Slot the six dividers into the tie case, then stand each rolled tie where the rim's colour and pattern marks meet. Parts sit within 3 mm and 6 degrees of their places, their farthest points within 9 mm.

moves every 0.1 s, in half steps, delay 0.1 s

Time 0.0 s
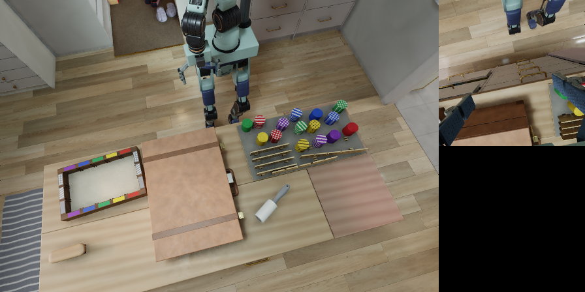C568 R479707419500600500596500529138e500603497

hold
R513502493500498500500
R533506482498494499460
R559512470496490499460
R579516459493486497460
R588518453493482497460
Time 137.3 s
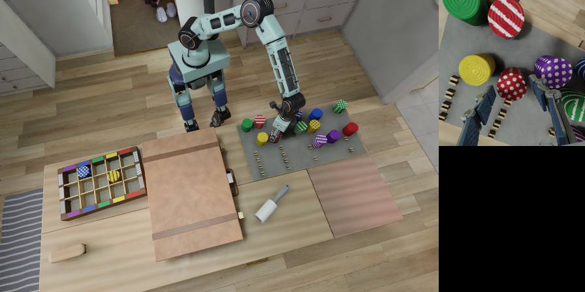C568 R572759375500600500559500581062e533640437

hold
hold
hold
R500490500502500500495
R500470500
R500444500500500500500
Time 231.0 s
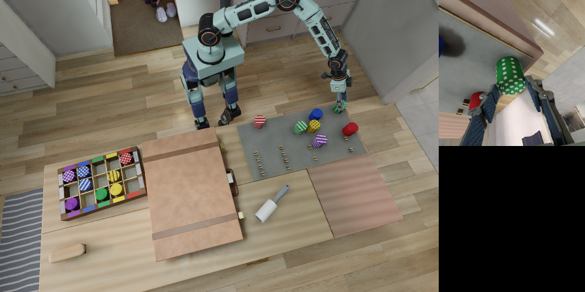C568 R663758420545586476547500588053e567649471

R500468500
R500442502
R500422502
R486418493500502500500
R461428482500506500500e464450512
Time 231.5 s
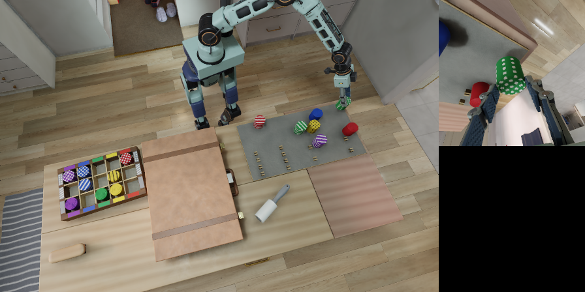C568 R664747420545586476547500588053e564644473

R432434471500508500500e451438509
R409436462500508500500e436430500
R395436453500510502500
R390438450500512502500
R390440452500512502500
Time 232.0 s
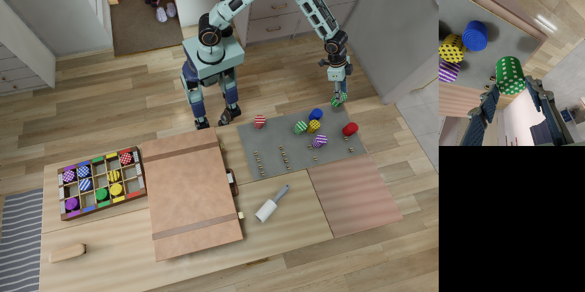C568 R644728412544585472553500584053e548626474

R390438452500512502500
R390436452500514502500
R394438451500514502500
R394438451499514502500
R392434449500516502500
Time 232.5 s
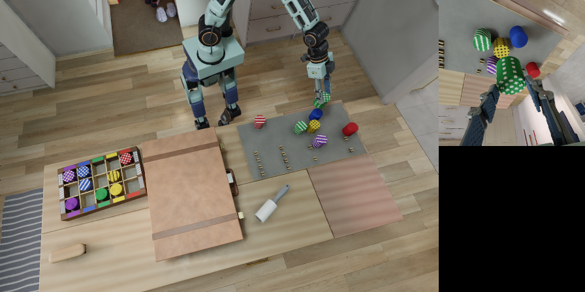C568 R614710399541585468563499578053e525612473

R392434449500516502500
R394436449500518502500
R394440449500518502500
R390442450499518502500
R388446450499520502500
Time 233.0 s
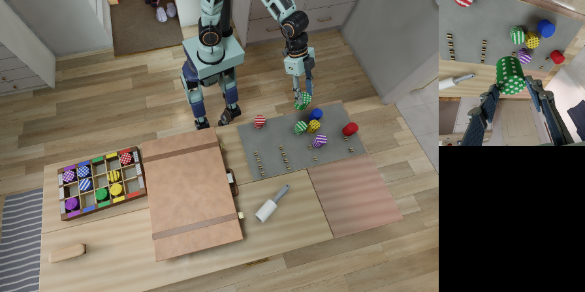C568 R584692386535586462574499567053e500605472

R384448451500522502500e411500488
R382454451500522502500
R380462452499522502500
R374470453499524502500
R375478457500524500500e441510510
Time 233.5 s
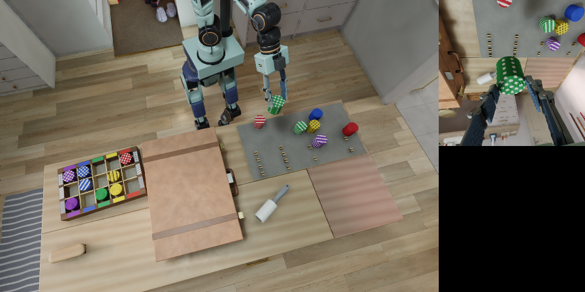C568 R551680374527586456586500552053e476605470

R371486456500524500500e445512513
R370492460499524502500e457510516
R370498462499524502500e465508516
R371504464500524502500e475506516
R371510464500524500500e480506513
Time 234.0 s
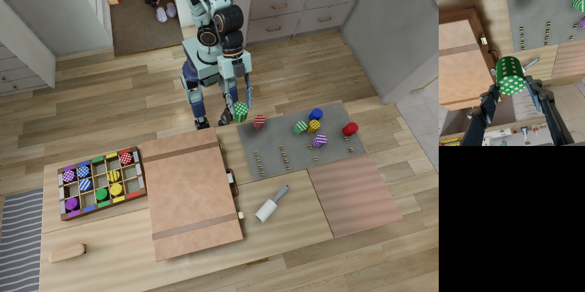C568 R516676363517586451595500532053e462608474

R372516468498524500500e484506510
R370520471499524502500e489504507
R372524472500524502500e494502499
R374528472500522502500e492502494
R375534476499522502500e489504488
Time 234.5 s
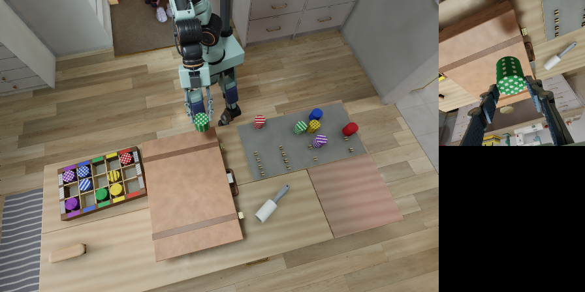C568 R479681355506586449600499510053e457610476

R374538478498522500500e484508483
R376544477500520500500e477512479
R378548479500520502500e467516475
R381550480499520502500e461520474
R381554480499518502500e456526471
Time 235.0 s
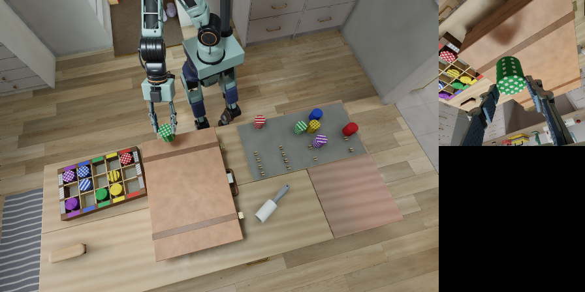C568 R445693349496586449600499490053e450613471

R381556480498518500500e452532468
R380558479498516500500e449538467
R380558479499516502500e449544465
R384556478499514502500e449548465
R385556475499514502500
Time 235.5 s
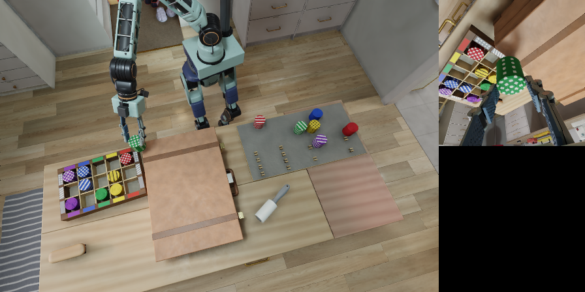C568 R411709345487586450597499475053e435623462

R383558474500514502500
R383558472500512500500
R383558472498512500500
R383558472497512503500
R391556472499510502500
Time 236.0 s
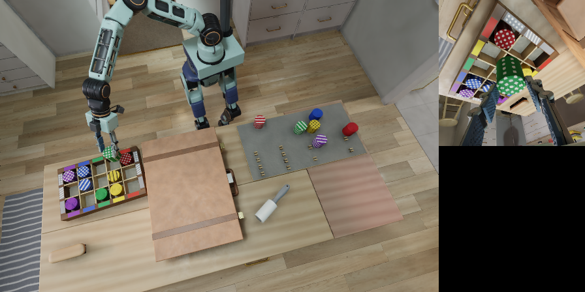C568 R378725339482586453593499463053e420642452

R401556474499510502500
R423552479499508502500
R453544484499506502500
R477528491
R494510493
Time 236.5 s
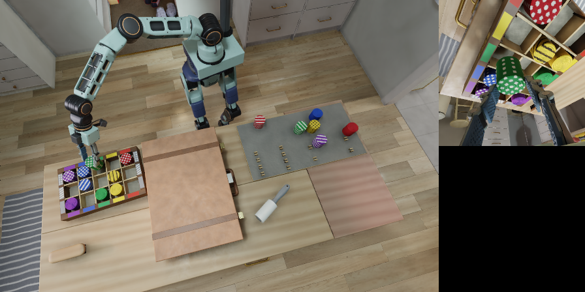C568 R354740334478586454590500456053e412663441

R500500498
hold
hold
R498506499
R496516499
R498528500
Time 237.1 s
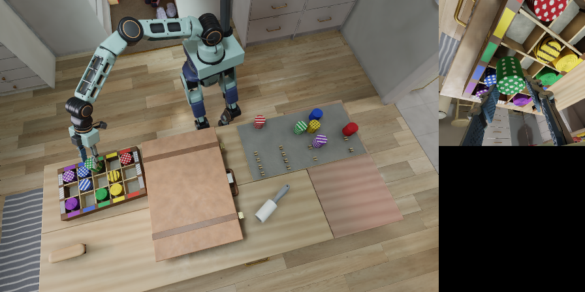C568 R353742333477586454590500456053e412664440

R500538500
R500546500
R500546500
R500540500
R500534500
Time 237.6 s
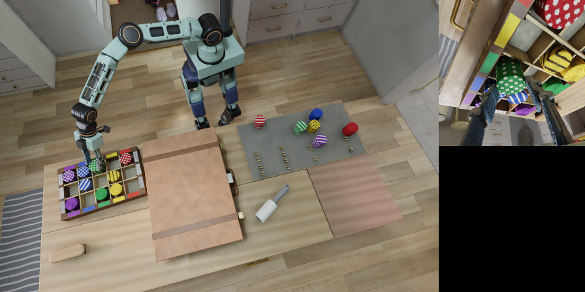C568 R353753333477586454590500456053e411669439

R500524500
R500514500
R502506500
hold
hold
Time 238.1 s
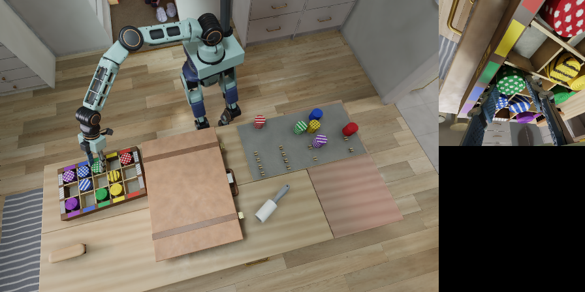C568 R353758333477586454590500456053e410672439

R500504500500500498514
hold
hold
hold
R500488500
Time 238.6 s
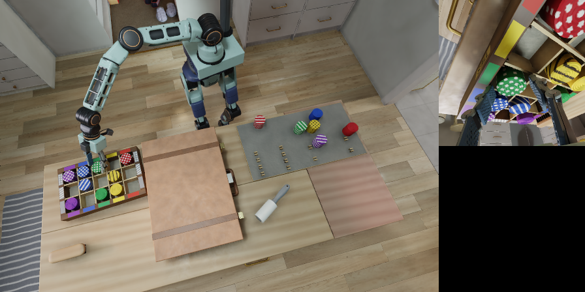C568 R353759333477586454590500456067e410673439

R500468500
R515450505500498500511
R540440511500496500500
R562434519500494500500e518416535
R582434528500492500500
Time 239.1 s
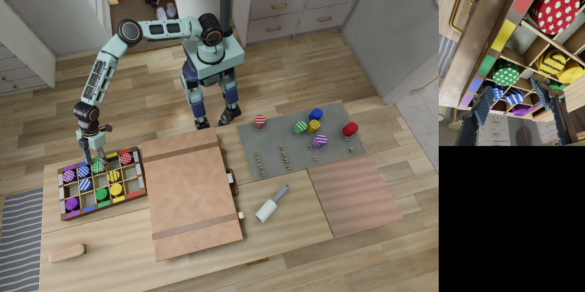C568 R357749334478586453590500457078e411664442

R592438534502490500500
R595442538502490500500
R599444539501488498500
R600448541501488498500
R600450541500488498500
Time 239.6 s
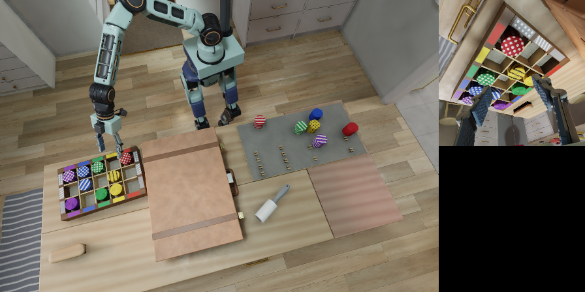C568 R382732343481585452594501465078e420639455

R602452540500488498500
R604454540501486498500
R603458538501486498500
R604462540501486498500
R608464541501484498500
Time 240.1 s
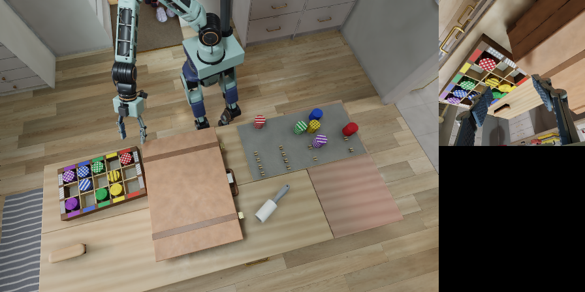C568 R410719354487585450597501476078e434623468

R607468537500484498500
R611472534500482498500
R613474535501482498500
R615476535501482498500
R612480533500480500500
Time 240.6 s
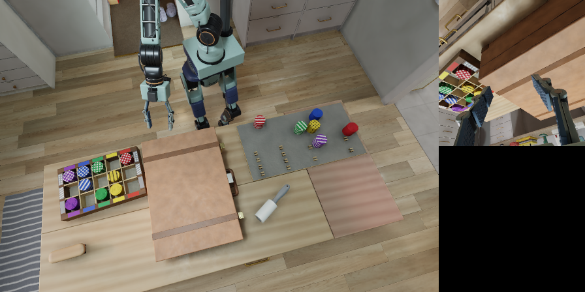C568 R440711364495586448600500490078e449613479

R614482531500480498500
R614484531500480498500
R616486531500478498500e498504525
R615488529501478498500e491506516
R617490526501478498500e496504507
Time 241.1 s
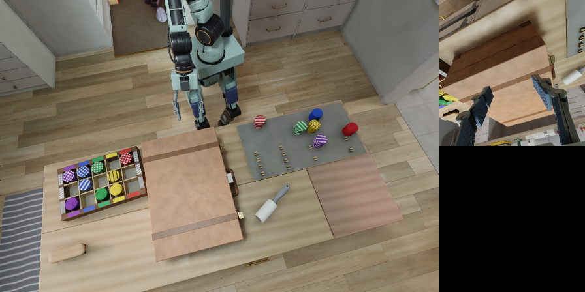C568 R472707373503586448600501508078e457610488

R619494526500478498500e501500498
R620494523500476498500
R620496521500476498500
R621500519499476496500
R621502519499476496500
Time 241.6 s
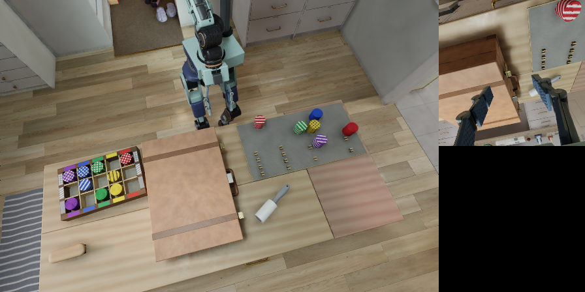C568 R504706380513586451596501528078e460609486

R619504518500478498500
R619508516500478498500
R620514513500478498500
R620518513500478498500
R618520514500478498500
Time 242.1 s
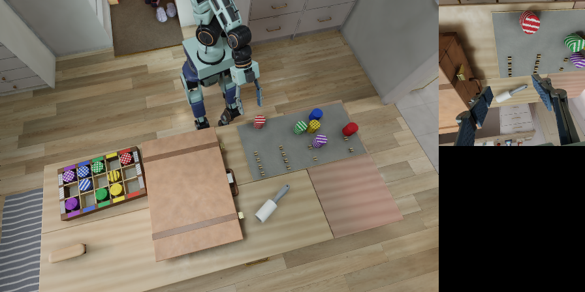C568 R537709384523586455588501547078e474605476

R618524512500478498500
R617528510499480496500
R617530510499480496500
R617532508500480498500
R614534504500482498500
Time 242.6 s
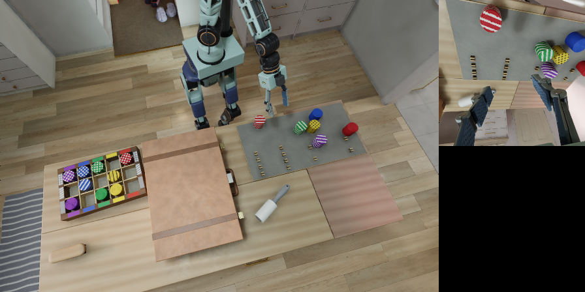C568 R569717387532586460578500563078e502605470

R616536506499484496500
R616534504499484496500
R615532502500484498500e580536475
R615530500500484498500
R617530500500486498500
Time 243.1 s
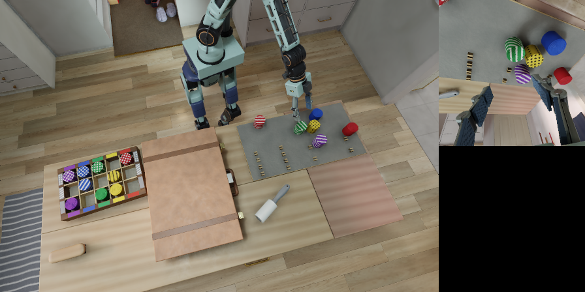C568 R600728388537586465568500574078e527613463

R616528494500488498500
R620528495500486498500
R620526495499488496500
R620524495499488496500
R620524495499488496500
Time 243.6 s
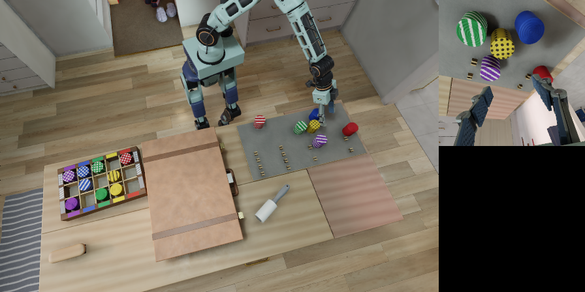C568 R631737387541586470558500581078e547629457

R616524494498490499500
R614526496498490499500
R609528501499490496500
R586528501499492496500
R555526500
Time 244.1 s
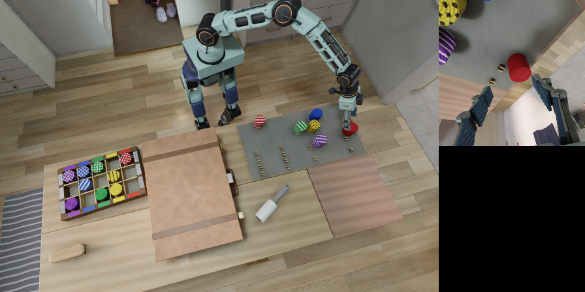C568 R662745386544586475550500587078e565653451

R531520499
R512508499500498498500
R504498499500498498500
hold
hold
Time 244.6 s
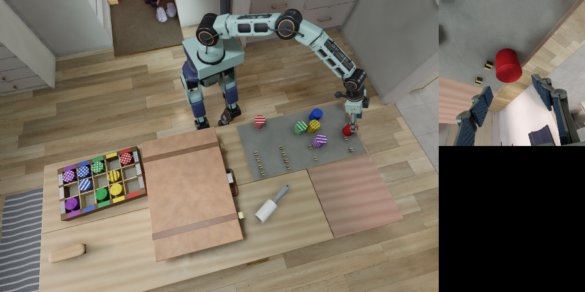C568 R670750386545586475548500588078e568663449

hold
R498512500
R498524499
R500530498
R500530500
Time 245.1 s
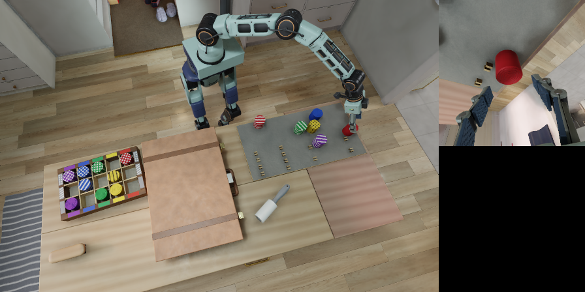C568 R670753386545586475548500588078e569663448

R500526500
R500518500
R500508500
hold
hold
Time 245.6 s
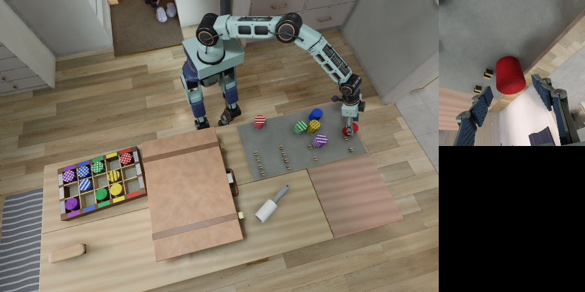C568 R670758386546586475548500588078e569666448

hold
R500500500500500500471
hold
hold
hold
hold
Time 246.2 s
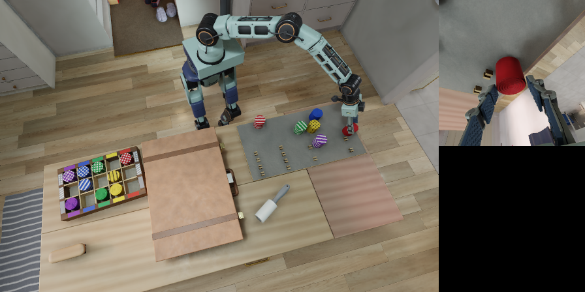C568 R670758386546586475548500588054e569666448

hold
R500490500e502498508
R500470500500500500495
R500446500
R500428500
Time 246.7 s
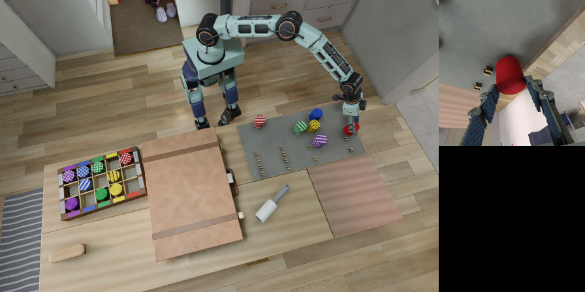C568 R670754386546585475548500588053e569665449

R491432498500500502500
R473446492
R449464483
R423476477
R406484475
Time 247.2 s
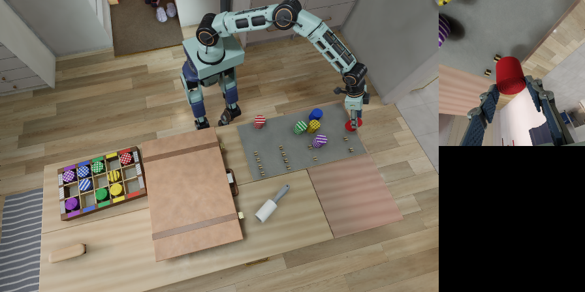C568 R662739384545586475548500588053e564653450

R399490472
R399494472
R401496474
R403496473
R401496472e442458479
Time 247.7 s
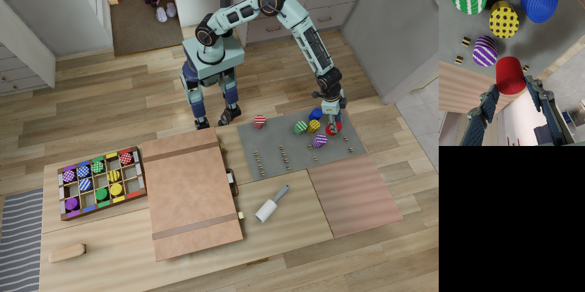C568 R634737376546585475548500588053e548634446

R401496472500498500500e442462479
R399498470
R399498470
R401498472
R401500472
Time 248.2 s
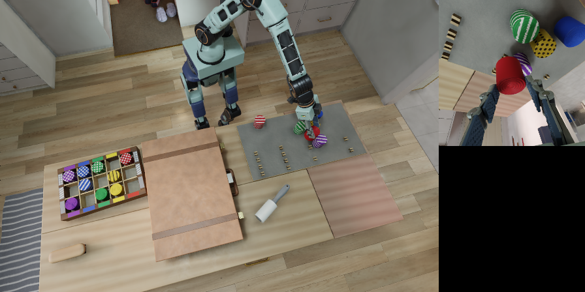C568 R607736369546585475547500588053e530623439

R401500472
R401500472
R401502472502498501500
R403504473
R408504474
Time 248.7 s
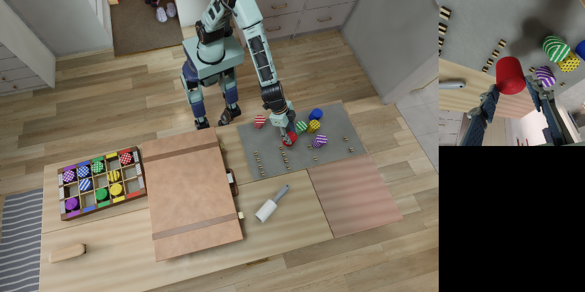C568 R579736361546586476546500589053e512618434

R421502477
R441502483
R463502490
R487502497
hold
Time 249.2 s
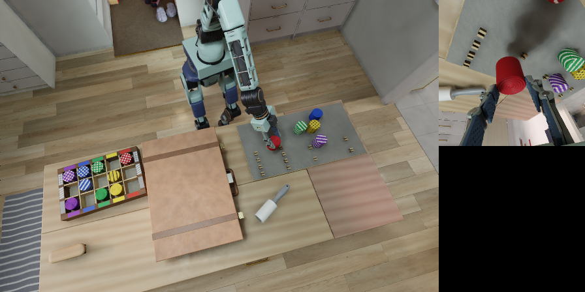C568 R562737357546586476546500589053e502617432

hold
hold
B500498500
B499494500
B497488500
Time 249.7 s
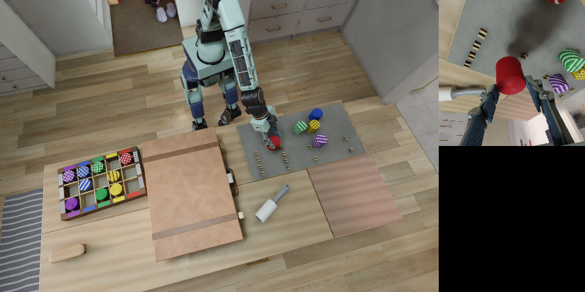C568 R562737357545586476546500589053e502617431

R498498499 B496482500
B495476501
B495471501
B494468501
B494467500
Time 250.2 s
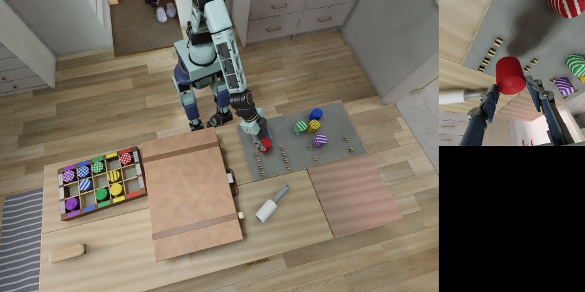C568 R550737354545586476546500589053e491617429

B493467500
B494467501
B494469501
B495472501
B495476500
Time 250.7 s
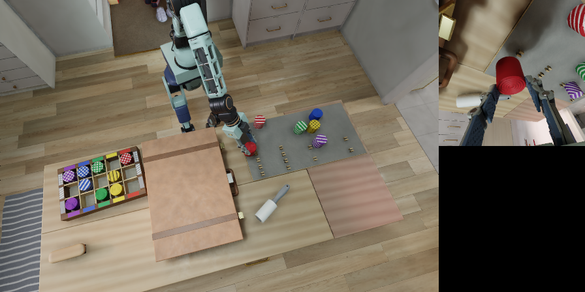C568 R532737349546586476546500589053e473617424

B496481500
B497487500
B499494500
hold
hold
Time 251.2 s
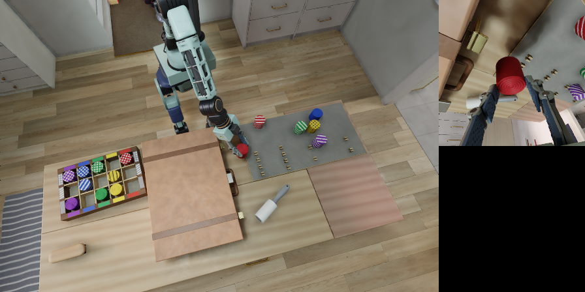C568 R525737347546586476546500589053e464617422

hold
hold
hold
hold
R491476498
R482450494
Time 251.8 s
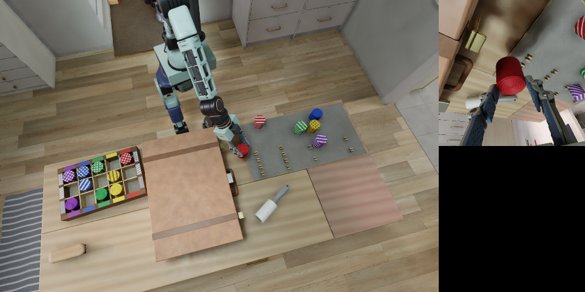C568 R525737347546586477546500589053e464617422

R469424491
R460412489
R445410482
R430420479
R416438474
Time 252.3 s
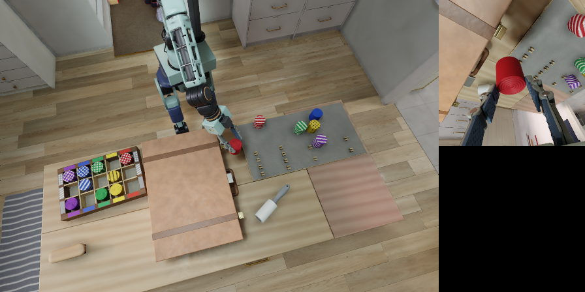C568 R514715344545586476546500589053e460611433

R405454471
R401470470
R396484469
R394494469500498500500
R394496467
